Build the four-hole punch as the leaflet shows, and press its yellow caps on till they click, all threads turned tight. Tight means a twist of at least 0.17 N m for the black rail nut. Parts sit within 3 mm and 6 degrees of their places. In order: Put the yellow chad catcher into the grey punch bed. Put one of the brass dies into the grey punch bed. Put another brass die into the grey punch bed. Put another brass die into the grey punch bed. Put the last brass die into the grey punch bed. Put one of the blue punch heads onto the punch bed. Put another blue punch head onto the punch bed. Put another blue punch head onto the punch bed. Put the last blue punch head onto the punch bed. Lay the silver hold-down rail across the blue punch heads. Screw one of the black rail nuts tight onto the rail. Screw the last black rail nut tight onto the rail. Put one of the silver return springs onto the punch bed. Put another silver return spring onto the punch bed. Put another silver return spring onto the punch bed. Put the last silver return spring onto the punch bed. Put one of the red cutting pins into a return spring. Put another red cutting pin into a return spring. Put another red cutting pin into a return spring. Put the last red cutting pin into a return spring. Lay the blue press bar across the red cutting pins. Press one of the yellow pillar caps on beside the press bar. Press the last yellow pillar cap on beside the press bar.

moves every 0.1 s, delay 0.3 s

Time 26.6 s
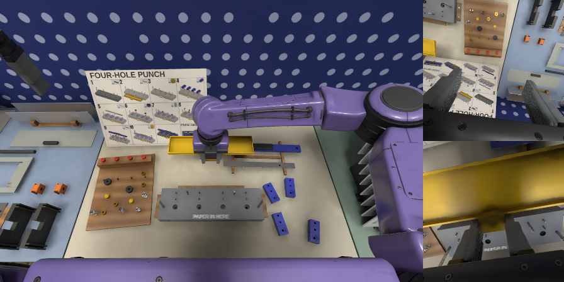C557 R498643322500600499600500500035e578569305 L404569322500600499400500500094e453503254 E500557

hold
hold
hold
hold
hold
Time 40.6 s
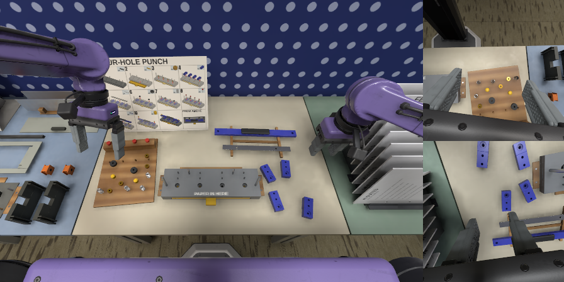C557 R579628321500600500400500500046e629564254 L430615312488587452403500524094e403521277 E500557

L507485534525488496500e461537489
L501483531523486496500e468532488
L497483526519487496500e474527488
L495486521515489496500e481521490
L496490514510492497500e488514493
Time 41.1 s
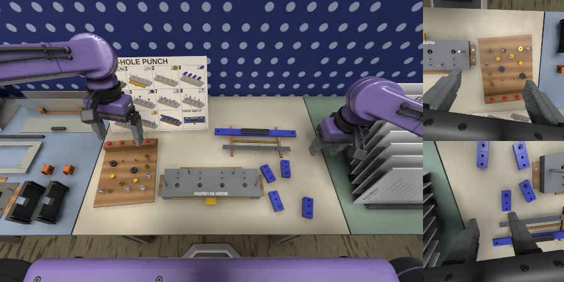C557 R579628321500600500400500500046e629564254 L437613324494598480401497516094e387535275 E500557

L498495507
hold
hold
L500500500
hold
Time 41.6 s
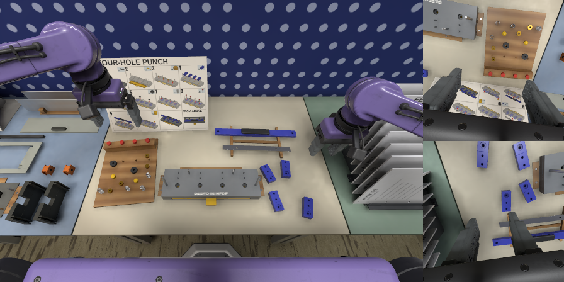C557 R579628321500600500400500500046e629564254 L436608333500600500400500500094e379544272 E500557

hold
L500507500
L500516500
L500532500
L500545500500500500460
L500556500500500500460e499520511
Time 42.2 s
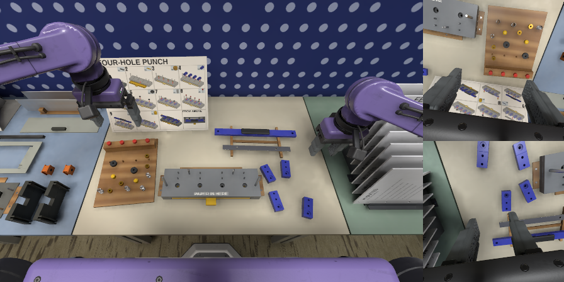C557 R579628321500600500400500500046e629564254 L436610333500600500400500500094e379544272 E500557

L500561500500500500460e500523513
L500563500500500500469e501524514
L500563500e503522515
L500564500e505522516
L500564499e507523517
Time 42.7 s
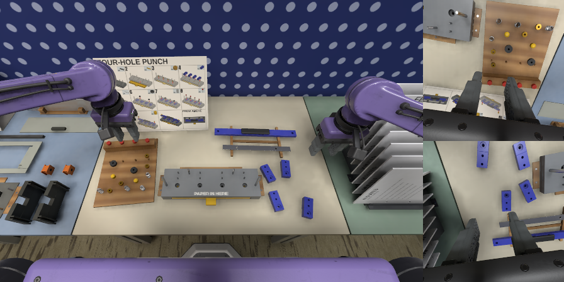C557 R579628321500600500400500500046e629564254 L436632333500600499400500500023e379552277 E500557

L500562499e508525517
L500559500
L500549500
L500538500
L500522500
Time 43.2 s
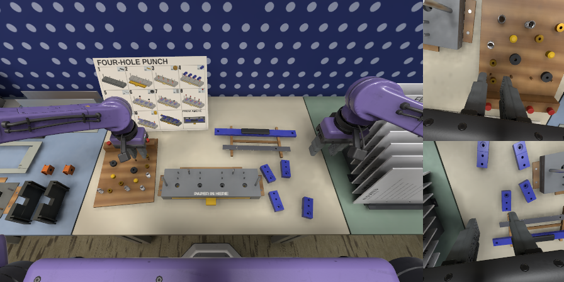C557 R579628321500600500400500500046e629564254 L436657333500600499400500500023e382560283 E500557

hold
hold
hold
L500508499501500500500
L500515499
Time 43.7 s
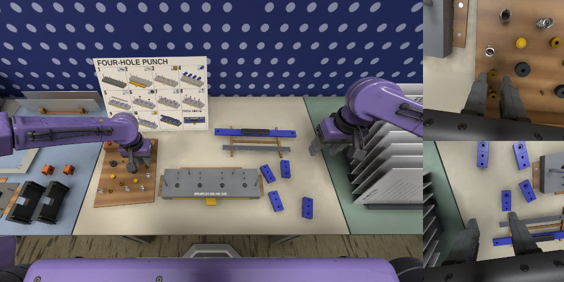C557 R579628321500600500400500500046e629564254 L436669333500600499400500500023e385566287 E500557

L500520498
L500518499
L500512499
L500506500
hold
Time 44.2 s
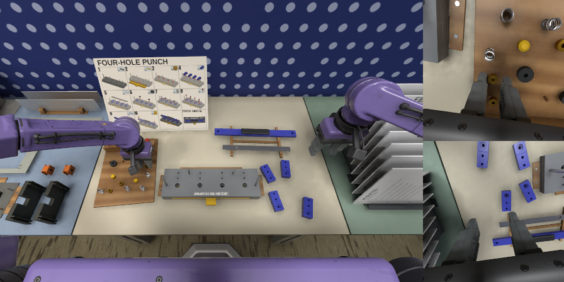C557 R579628321500600500400500500046e629564254 L436675332500600500400500500023e386568289 E500557

hold
hold
L500500500500500500477
hold
hold
hold
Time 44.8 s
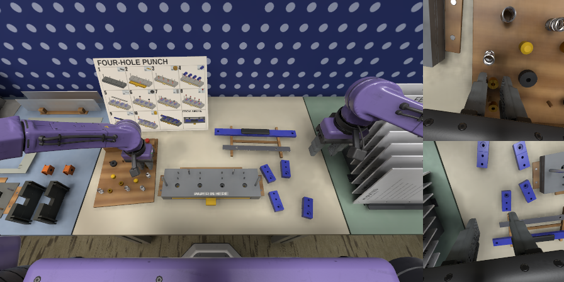C557 R579628321500600500400500500046e629564254 L436676332500600500400500500023e386569289 E500557

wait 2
L500489500e495498495
L503480499
L516472496
L532472492
L549473489e520485516
L558473488e526485520
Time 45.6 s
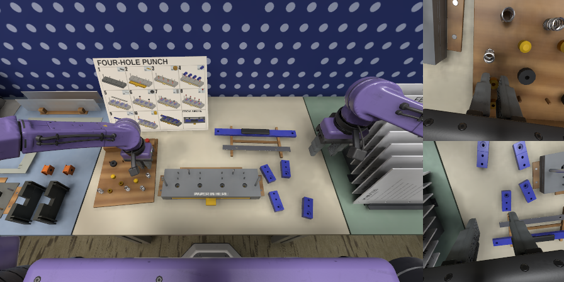C557 R579628321500600500400500500046e629564254 L436674332500600501400500500014e385568288 E500557

L563474487e531485522
L564474486e537484523
L565478484e541485523
L566482484e547488523
L567490484e550494522
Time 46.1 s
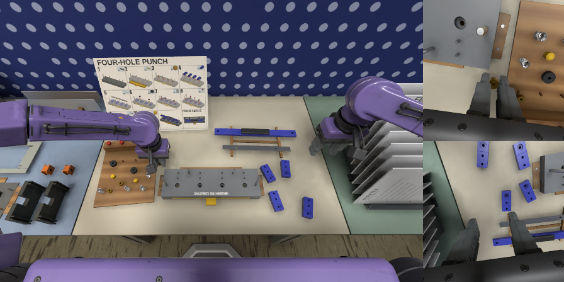C557 R579628321500600500400500500046e629564254 L458661327500600501400500500014e396560296 E500557

L568496485e553498520
L569500484e558504518
R500499500 L569502484e559505514
L568505484e560508510
L568508485e560512506
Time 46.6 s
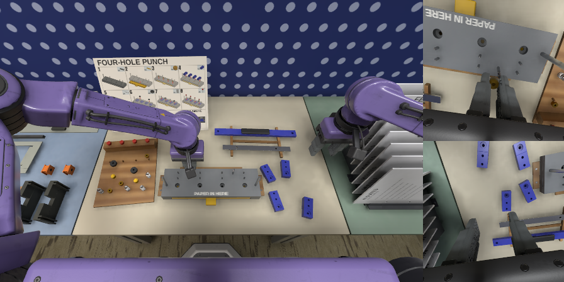C557 R579628321500600500400500500046e629564254 L483655321499600500400499500014e414557304 E500557

L566513485e561516502
R500500500 L562516486e555521499
L550517489
L537513492
L520508496
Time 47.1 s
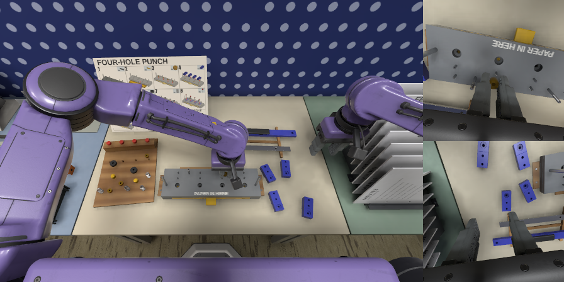C557 R579628321500600500400500500046e629564254 L512658315499600500400499500014e440561308 E500557

L509504499
hold
hold
hold
hold
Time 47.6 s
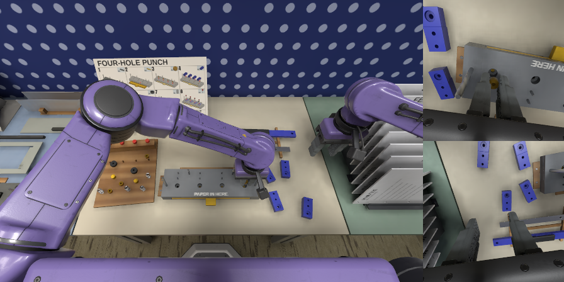C557 R579629321500600500400500500046e629564254 L527663311500600500400500500014e454567306 E500557

hold
L499506499
L500512499
L500516498
L500516499
L500514499
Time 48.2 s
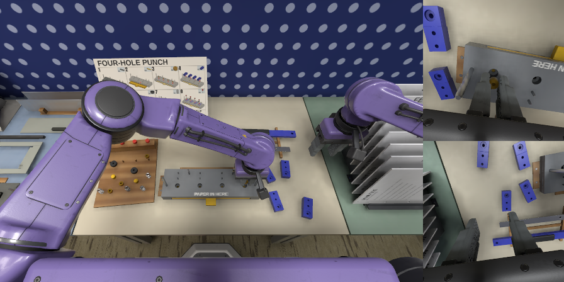C557 R579628321500600500400500500046e629564254 L528665311500600500400500500014e455568306 E500557

L500511500
L500507500
hold
hold
hold
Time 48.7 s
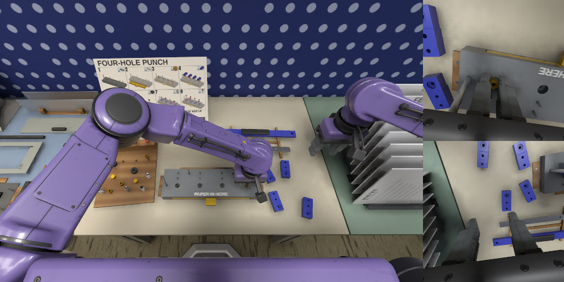C557 R579628321500600500400500500046e629564254 L528671311500600500400500500014e457571306 E500557

L500500500499500500510
L500500500499500500509
hold
hold
L499495500e495500501
L499486500
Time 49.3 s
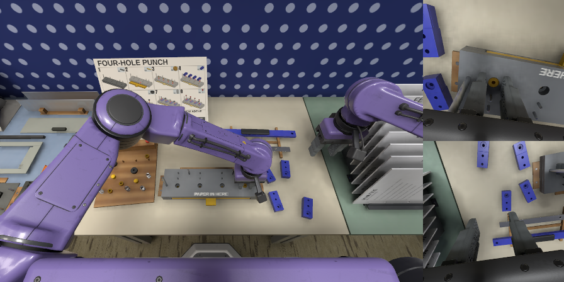C557 R579628321500600500400500500046e629564254 L528671311500600500400500500024e456572306 E500557

L493476502500499500500
L482469506501498500500
L465470511500496500500e464475505
L452474516500495500500e452476504
L443481520500494500500e446481502
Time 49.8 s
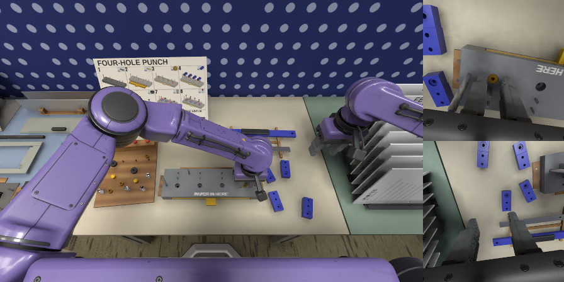C557 R579628321500600500400500500046e629564254 L527667311500600500400500500023e455570306 E500557

L438489522500494500500e445485499
L436495522500493500500e445490496
L436499522499493501500e446493493
L437500521499493501500e447495490
L436502521499493501500e451498488
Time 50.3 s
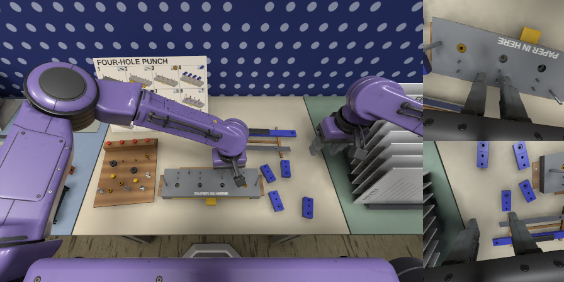C557 R579628321500600500400500500046e629564254 L508656318501600501400501493023e436559308 E500557

L436505521500493500500e453502486
L436508522500494500500e455504484
L437512521500494500500e458507483
L439515521500494501500e464510484
L439518521500493501500e466512483
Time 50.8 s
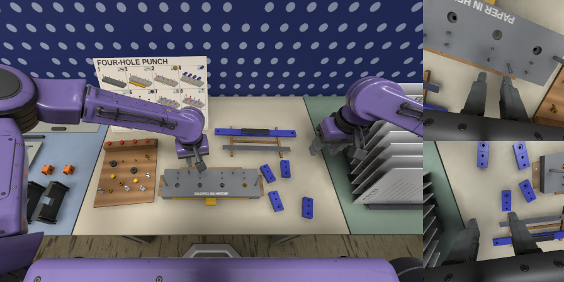C557 R579628321500600500400500500046e629564254 L481656327501600500402501483023e413558304 E500557

L439518521500493501500e469514483
L440518521500493501500
L442517520500494500500
L449516517500495500500
L460513513500496500500
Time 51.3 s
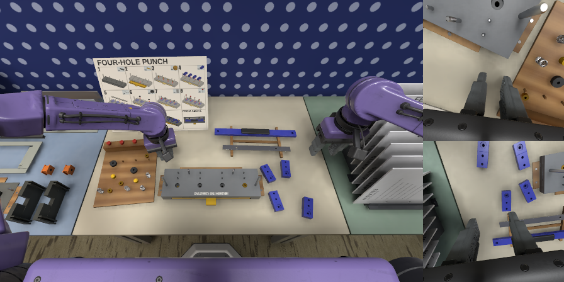C557 R579628321500600500400500500046e629564254 L455663337501600500404501473023e396562296 E500557

L474508509
hold
L495501502501499501500
hold
hold
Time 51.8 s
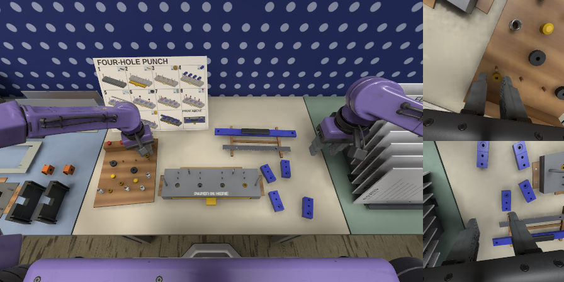C557 R579628321500600500400500500046e629564254 L435669344501600500406501467023e390566292 E500557

L500500500500500500500
L501504499e499506500
L501511499
L501517499
L501519500
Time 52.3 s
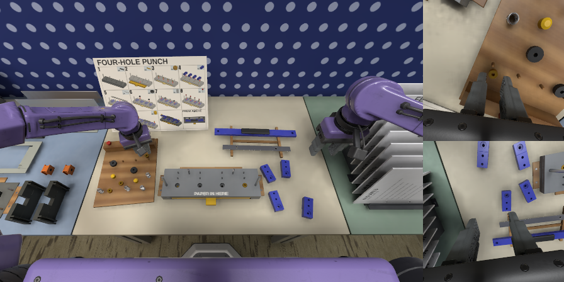C557 R579628321500600500400500500046e629564254 L433669344500600500406500466023e389566291 E500557

L500515500
L500509499
hold
hold
hold
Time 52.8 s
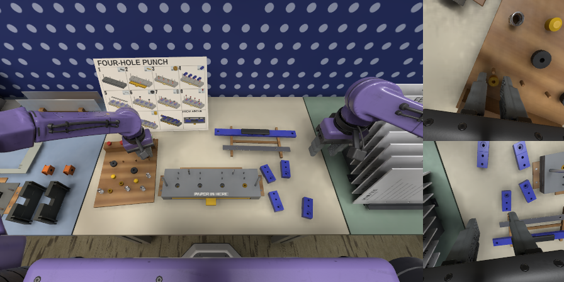C557 R579628321500600500400500500046e629564254 L434676344500600500406500466023e390570293 E500557

hold
L500500500500500500476
hold
hold
hold
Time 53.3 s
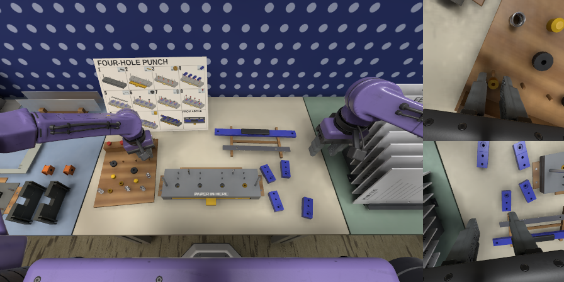C557 R579628321500600500400500500046e629564254 L434677344500600500406500466021e391570293 E500557

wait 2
L500490500
L502480499
L514473494500501500500
L529473487500503500500e503486501
L544475480500505500500e510486506
L554477477499507500500e517486511
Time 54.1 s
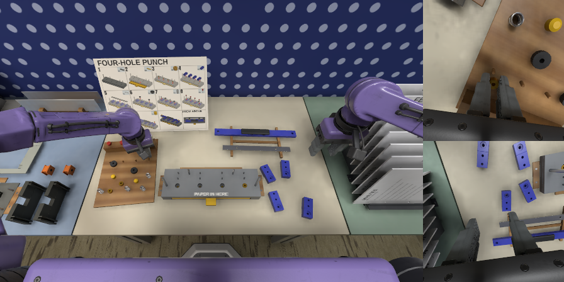C557 R579628321500600500400500500046e629564254 L434673343500600500406500466014e390567292 E500557

L559478475499508500500e522485514
L561478474499508500500e527485516
L561479473500508500500e530485516
L561480473500509500500e533486516
L561486473500509499500e538490517
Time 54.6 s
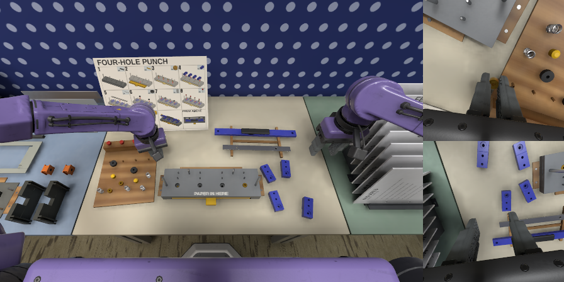C557 R579628321500600500400500500046e629564254 L451663336500600500404500473014e394562295 E500557

L562493472500509500500e544495518
L563502472500509499500e548501518
L562510472500509500500e552508517
L560515474499509499500e552512514
L557517475500508499500e552516511
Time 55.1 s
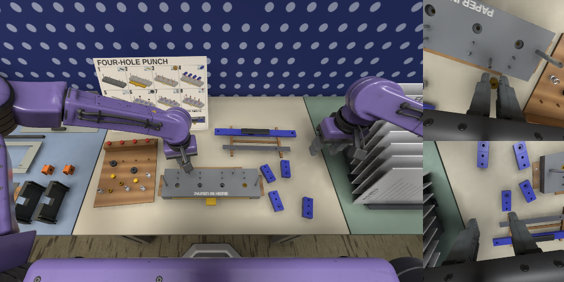C557 R579628321500600500400500500046e629564254 L478656325500600500401500485014e410556302 E500557

L547515480500507499500e543514507
L535511485e532512504
L520506492500503499500
hold
hold
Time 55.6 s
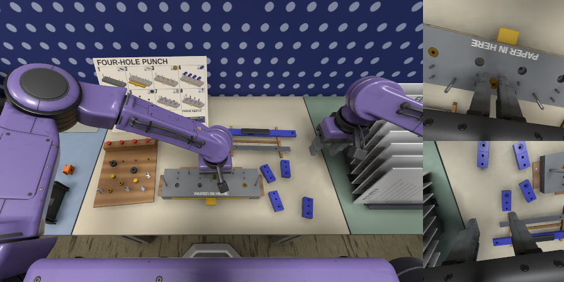C557 R579628321500600500400500500046e629564254 L504662313500600500400500499014e435562308 E500557

hold
hold
L500506500
L500512499
L500517499
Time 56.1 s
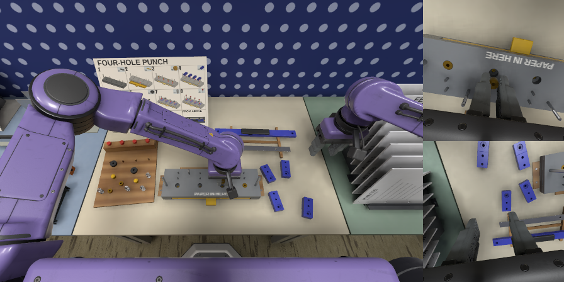C557 R579628321500600500400500500046e629564254 L508663311500600500400500501014e437563308 E500557

L500516499
L500514499
L500511499
hold
hold
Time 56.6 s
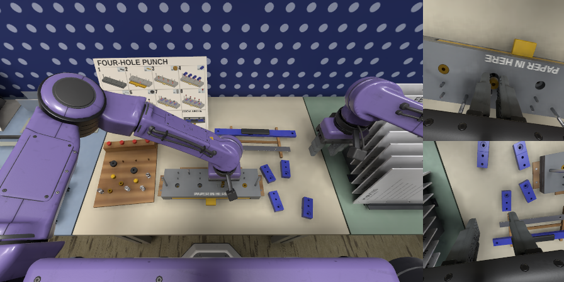C557 R579628321500600500400500500046e629564254 L508668311500600500400500501014e438566309 E500557

hold
hold
L500500500500500500510
L500500500500500500509
hold
hold
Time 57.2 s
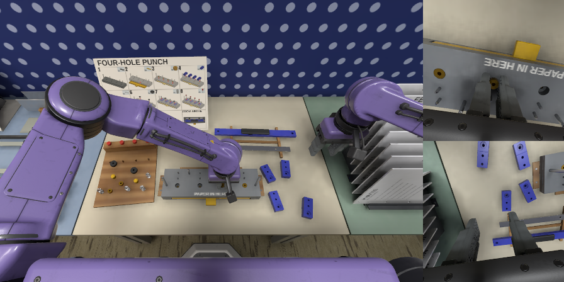C557 R579628321500600500400500500046e629564254 L508671311500600500400500501014e439567309 E500557

L497495500
L493487500e489491499
L481478501500499500500e477483498
L464473502500498500500e461477495
L448470503500497500500e448474491
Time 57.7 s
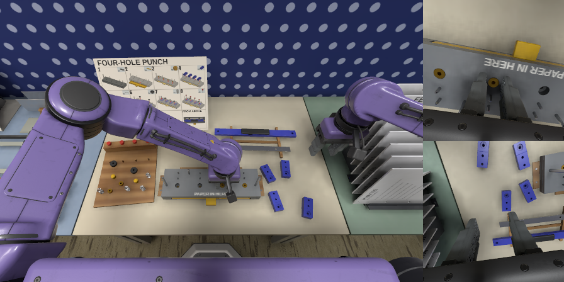C557 R579628321500600500400500500046e629564254 L508670311500600500400500501023e439567309 E500557

L439471502500496500500e440474485
L435472502499496501500e437477480
L435473502499496501500e437480474
L434475502499497501500e437483468
L433479502500497501500e437488462
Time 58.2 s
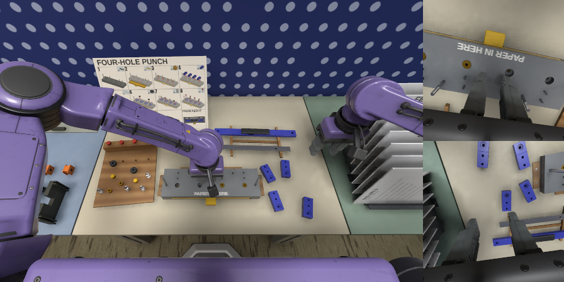C557 R579628321500600500400500500046e629564254 L490658312501600500400501497023e416555304 E500557

L431486502500496501500e438495457
L430494502500496501500e443504455
L431505502499496501500e449512455
L433517502499496501500e457519458
L435527502e463524460
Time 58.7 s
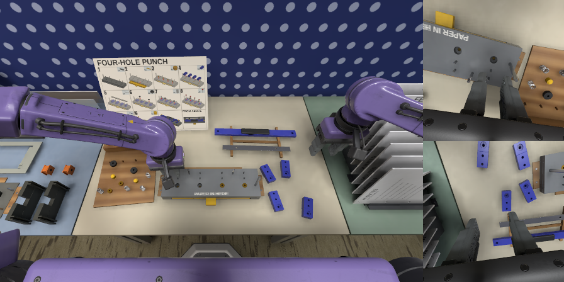C557 R579628321500600500400500500046e629564254 L464649313501600501400501492023e394551292 E500557

L437534503500497501500e469526463
L439537502500497501500e475525466
L440538502500496501500e480523469
L447533501e486519475
L458526501500498501500e490514481
